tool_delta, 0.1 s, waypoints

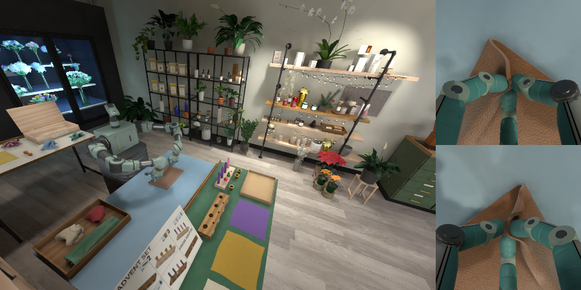R -469 988 1021, -36 92 15, -11 -20 97, 6, tips 0 -12 144, 9 6 144, -9 5 144. L -383 989 1235, -35 92 14, 75 19 64, 4, tips 0 11 145, 8 -4 144, -9 -5 144. Base. Camera 1039, 3 51 86, 100 -6 0

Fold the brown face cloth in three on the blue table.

R485492513496508500494t500511495i486491491m513492491 L485509512505508500496t500487493i485508491m514508490
